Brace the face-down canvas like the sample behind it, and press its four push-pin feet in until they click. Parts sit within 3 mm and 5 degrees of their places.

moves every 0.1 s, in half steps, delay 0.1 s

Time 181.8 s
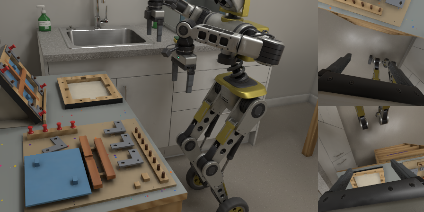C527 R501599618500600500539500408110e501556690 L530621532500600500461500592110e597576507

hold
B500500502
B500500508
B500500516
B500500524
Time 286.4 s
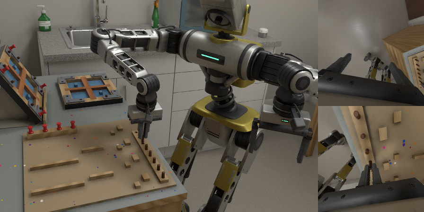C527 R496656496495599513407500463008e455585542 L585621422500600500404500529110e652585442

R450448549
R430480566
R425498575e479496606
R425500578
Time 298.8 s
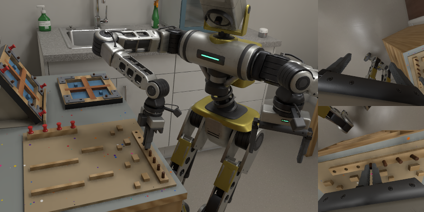C527 R500661486487599495537500407008e458585536 L585621423500600500404500529110e652585442

R499468501500502500500e499474504 Le500500500
R488442513500504500500
R471428528500508500500
R451446547500516500500
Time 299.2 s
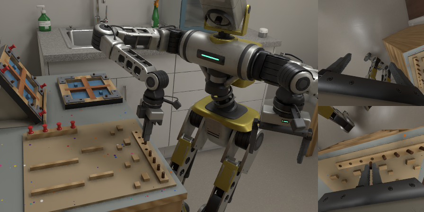C527 R498651488487599495535500406008e457580539 L585621422500600500404500529110e652585442

R432480565500524500500
R424498574500526500500
R422500575501526501500
R424500577501526501500
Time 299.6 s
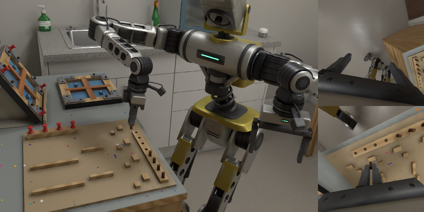C527 R483647502487599497518499402008e450577558 L585621423500600500404500529110e652585442

R427502576500524500500e496504611
R428502578501524499500
R428500578503526500500
R428500581501526501500
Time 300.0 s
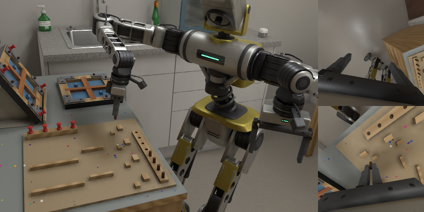C527 R467647519487599500498500400008e449579583 L585621423500600500404500529110e652585442

R431500581500526503500
R434500583501526501500
R434500583500526500500
R435498585500526500500
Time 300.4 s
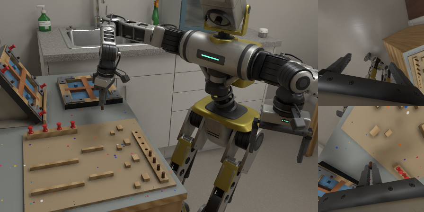C527 R452647538487599503479500402008e455584605 L585621422500600500404500529110e652585442

R437498586501526501500
R438500587501526501500
R440502589500526500500
R441500590500526500500
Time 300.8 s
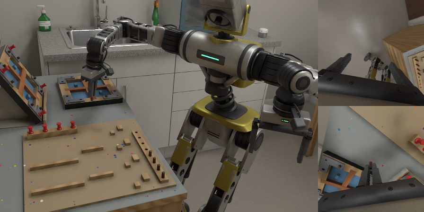C527 R438647557487599505459500409008e465590622 L585621422500600500404500529110e652585442

R443500589501526501500e540522537
R444500590501526501500e534522528
R447500590500526500500e531516526
R450500593500526500500e526514519
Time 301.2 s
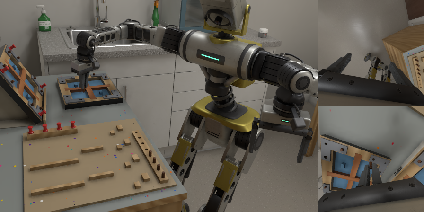C527 R426647577489599507442500419008e474594630 L585621422500600500404500529110e652585442

R448500594501526501500
R451500594501526501500
R453500595503524500500
R453500595501524501500e503502503
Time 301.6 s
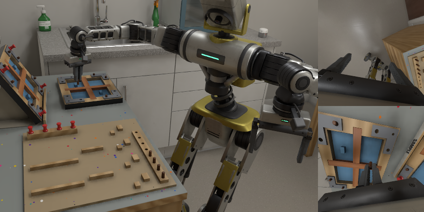C527 R415647598491599510427500432008e479596634 L585621423500600500404500529110e652585442

R456500595501526501500e500504500
R458498598500526500500e496502496
R457498596500526500500e485496489
R458502595501524501500
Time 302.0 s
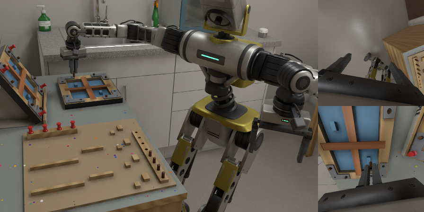C527 R405647620493599511415500447008e479596634 L585621422500600500404500529110e652585442

R462504591501522501500
R472516569501518501500
R480528545501512501500
R488522522501506501500
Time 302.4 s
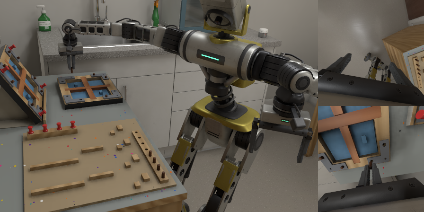C527 R398650638495599512408500461008e474594630 L585621423500600500404500529110e652585442

hold
hold
hold
R499516499
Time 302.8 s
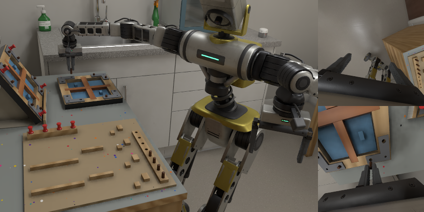C527 R397651639495599513407500463008e472593629 L585621423500600500404500529110e652585442

R499530499
R499528499
R500522500
R500518500
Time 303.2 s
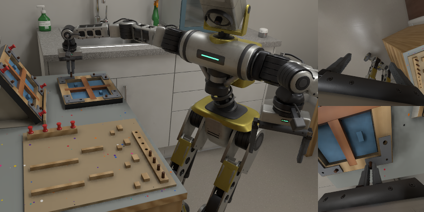C527 R397657639495599513407500463008e471593628 L585621423500600500404500529110e652585442

R501516501
hold
R501508501
hold
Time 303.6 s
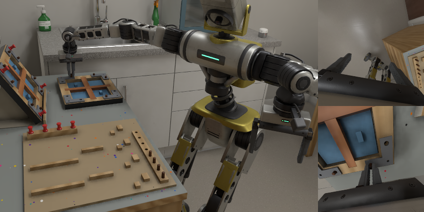C527 R397659639495599513407500463008e471593628 L585621422500600500404500529110e652585442

hold
R501506501500500500510
R501506501500500500509
hold
hold
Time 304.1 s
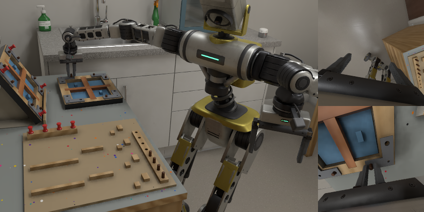C527 R397659639494599513407500463017e472593628 L585621423500600500404500529110e652585442

R499490499499500499500
R500476497497500497500
R500472497496500499500
R499484499496500499500
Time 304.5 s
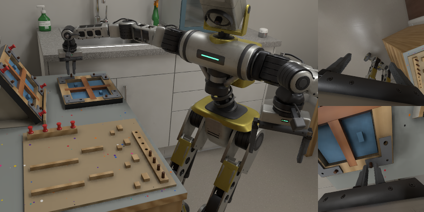C527 R397656639495599511407500462017e471593628 L585621423500600500404500529110e652585442

hold
hold
hold
R500500500500500500483
hold
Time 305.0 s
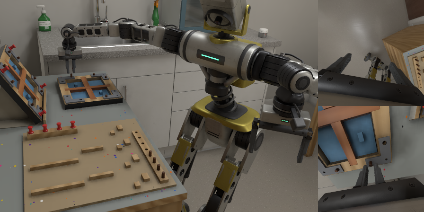C527 R397655639496599510407500463017e471593628 L585621423500600500404500529110e652585442

hold
hold
R500504500
R500510500
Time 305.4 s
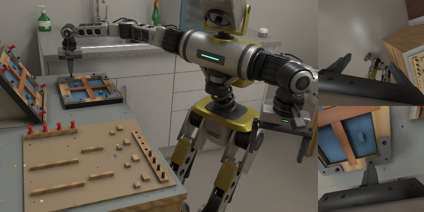C527 R397655639496599510407500462000e471593628 L585621423500600500404500529110e652585442

R501514501
R501516501
R502524504
R505540510
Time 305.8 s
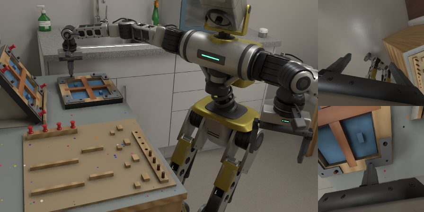C527 R397657639496599510407500462000e471593627 L585621422500600500404500529110e652585442

R505540513
R506534511
hold
hold
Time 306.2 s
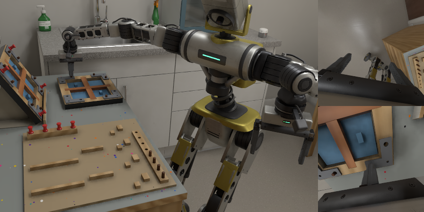C527 R397659639495599510407499462000e470592627 L586622422500600500404500529110e652585442

hold
R503512506
R503492497500500497510e507510507
R515470473500496497508
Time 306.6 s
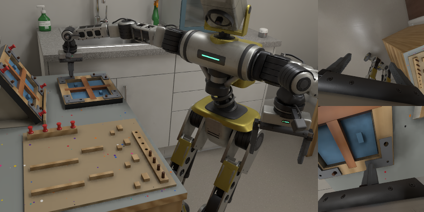C527 R397659639496599510407500462000e470593627 L585621422500600500404500529110e652585442

R529454442500490500513
R541468423500486500500
R548490413500484500507
R550500407499484499500e525510517
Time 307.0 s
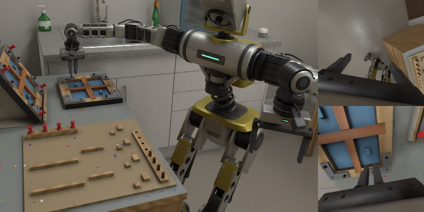C527 R404652626495599509411500455020e477595632 L585621422500600500404500529110e652585442

R552500406499484499504e517512511
R551500403499484499500e509506505
R553502405499484499500e501500501
R553502405499484499500e499502499
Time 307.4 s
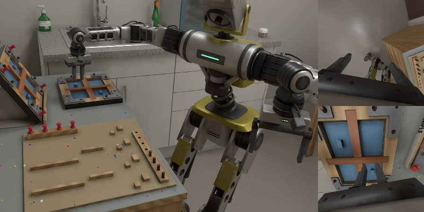C527 R415652605494599509417500444024e481597635 L585621423500600500404500529110e652585442

R554502406499484499500e490498493
R554500406499484499500e484492491
R554500406499484499500e477492484
R554500409499484499500e471490478
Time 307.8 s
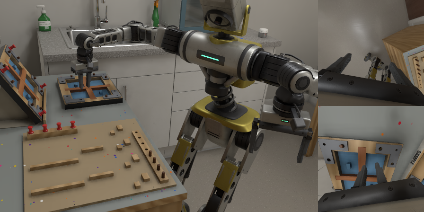C527 R427652584493599508424500434024e479597634 L585621423500600500404500529110e652585442

R556502410499484499500
R556502410499482499500
R556500410499482499500
R559500410499484499500
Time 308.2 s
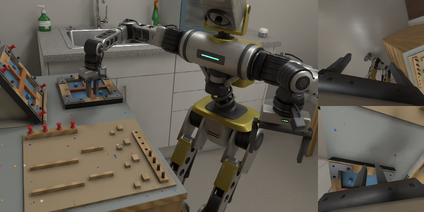C527 R439652564493600506434500425024e472593628 L585621423500600500404500529110e652585442

R559500410499484499500
R559500413499484499500
R559500413499484499500
R560500411499484499500e453468407
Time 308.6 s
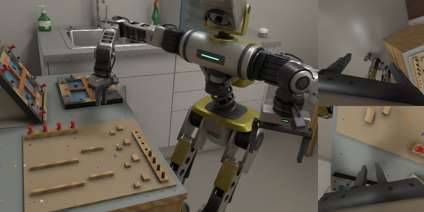C527 R453652544492600505443500418024e460588615 L585621423500600500404500529110e652585442

R560500411499484499500
R560498414499484499500
R563500414499484499500
R563502414499484499500
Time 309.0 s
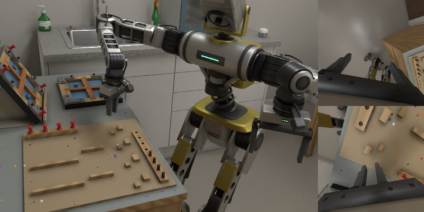C527 R466652525493600504454500411024e451581593 L585621422500600500404500529110e652586442

R565500415499484499500
R565500415499484499500
R565500415500484500500
R566500417500482500500e520490390
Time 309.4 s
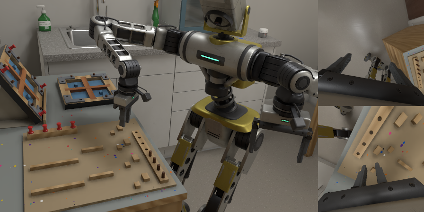C527 R480652506493600503465500406024e449579567 L585621423500600500404500529110e652586442

R566500417499482499500
R566500417499484499500
R566502420499484499500
R559502427499486499500
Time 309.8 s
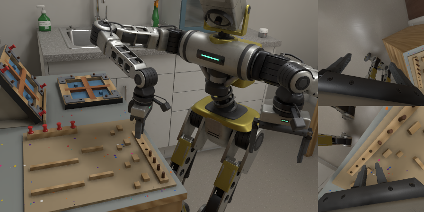C527 R495652487493600502478500403024e455578543 L585621423500600500404500529110e652585442

R551504439499488499500
R530504465
hold
hold
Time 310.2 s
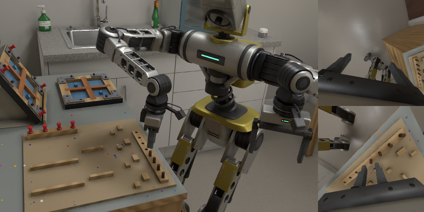C527 R504653477493600501484500401024e463580529 L585621422500600500404500529110e652585442

hold
R500520500500498500500
R500538500
R499540501500500500500
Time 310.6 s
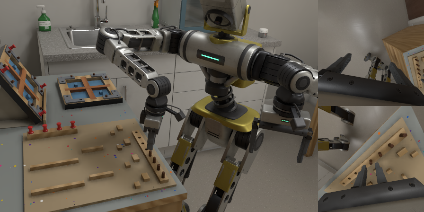C527 R504656477493600501485500401024e463581529 L585621423500600500404500529110e652585442

R497530500
R500516500
hold
hold
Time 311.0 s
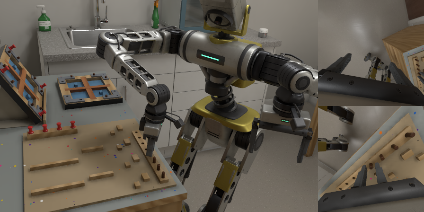C527 R504661477493600501485500401024e463585529 L585621422500600500404500529110e652585442

R500500500500500500476
hold
hold
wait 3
R500486500
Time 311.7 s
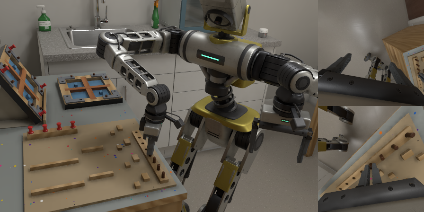C527 R504661477493600501485500401008e463585529 L585621423500600500404500529110e652585442

R499468501e499476504
R488442513501506499500e492462517
R473426529504512498500
R450448551508520497500
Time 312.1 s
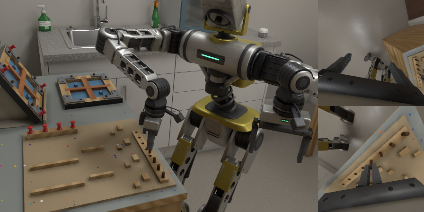C527 R503654478493600501483500401008e462580531 L585621422500600500404500529110e652585442

R432480568511528497500
R425498578511534497500
R428500581511534497500
R433500585511534497500
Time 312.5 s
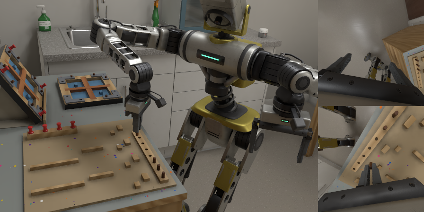C527 R489647492497600509464507407008e454576547 L585621422500600500404500529110e652585442

R434500586508534497500e477500601
R440500589506534497500e486500604
R444500590506534497500e493504608
R447500593506536497500
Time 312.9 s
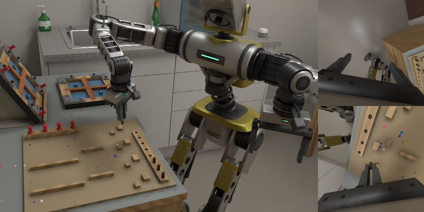C527 R475647511503599515441514420008e449577569 L585621423500600500404500529110e652585442

R453500595504536498500
R458500598501536499500
R463500599500536500500
R467500600500536503500
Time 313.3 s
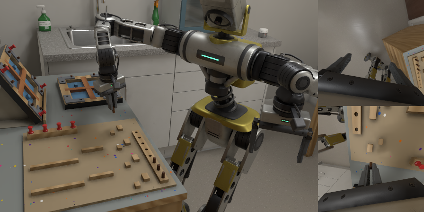C527 R464647532509598515422516439008e451581595 L585621422500600500404500529110e652585442

R473500600500536503500
R478500603500536503500
R481500605499534504500
R487500605499534507500
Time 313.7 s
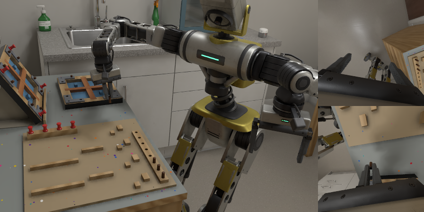C527 R458647554511599511408515463008e463589620 L585621422500600500404500529110e652585442

R493500605499534507500e598546577
R497502606500534508500e604540567
R501502605500534511500e610510561
R504502605503532511500e608490551
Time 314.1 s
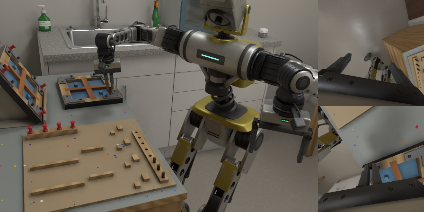C527 R456647578508599507401509488008e485599638 L585621423500600500404500529110e652585442

R505504600502530510500e605474540
R503518579500524508500
R502530551503516506500
R501522523
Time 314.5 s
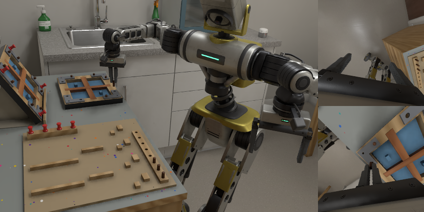C527 R458649599502600506401501511008e508595646 L585621423500600500404500529110e652585442

hold
R500500500
R500500500
R500502500
R500516500
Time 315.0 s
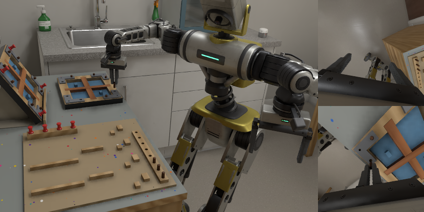C527 R458651602501600507401500514008e510595647 L585621423500600500404500529110e652585442

R500528500
R499528499
R499522499499502501500
R500518500
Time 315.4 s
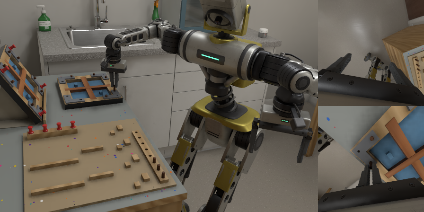C527 R458656602501600507401500514008e509595647 L585621423500600500404500529110e652585442

R501516501500500500500
R501514501
hold
hold
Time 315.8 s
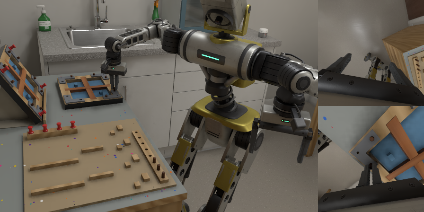C527 R458658602501600507401500514008e509594647 L585621422500600500404500529110e652585442

R501508501500500500510
R501508501500500500509
hold
hold
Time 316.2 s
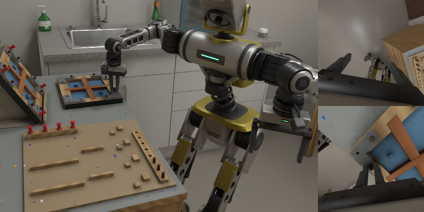C527 R458659602501600507401500514017e510595647 L585621423500600500404500529110e652585442

R500496500e503510500
R499482499496500499500e507506501
R499470499492500500500e513502501
R500478500490500502500e520504502
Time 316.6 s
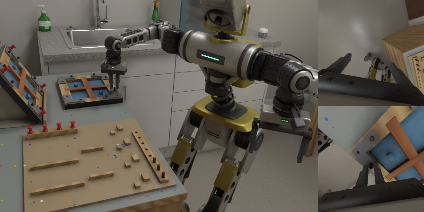C527 R458657602501600505401500514017e510596647 L585621423500600500404500529110e652585442

R500492497493500502500
R499498499496500502500
hold
hold
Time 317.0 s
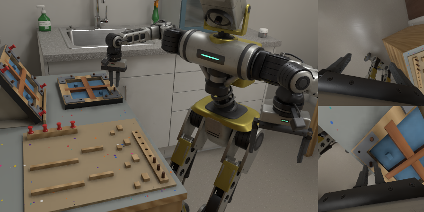C527 R457655602500600500401499514017e513596647 L585621423500600500404500529110e652585442

R500500500500500500483
hold
hold
hold
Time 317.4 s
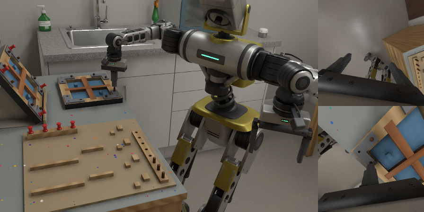C527 R457655602499600500401499514000e514596647 L585621423500600500404500529110e652585442

R500502500
R500508500
R500514500
R500516500
R501520501
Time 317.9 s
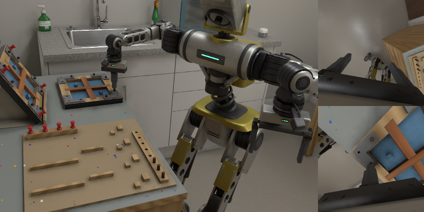C527 R458656602499600500401499514000e513596647 L585621422500600500404500529110e652585442

R504536504
R506546505500500497500e503510500
R505540507
hold
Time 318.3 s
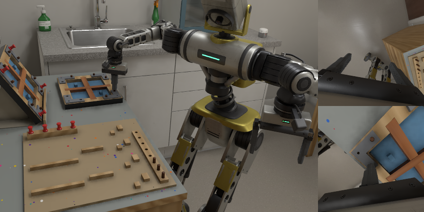C527 R458659602498600500401498514000e514597647 L586621422500600500404500529110e652585442

hold
hold
R503514503
R501492496500500494510
R502470469500490494509
